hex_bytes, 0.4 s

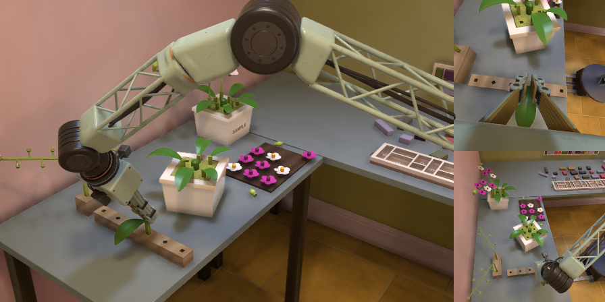R -202 831 1152, 33 84 44, 81 0 -59, 9. Camera 921, 0 49 87, 100 -1 0

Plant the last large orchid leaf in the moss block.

98180562583777F72FFFF
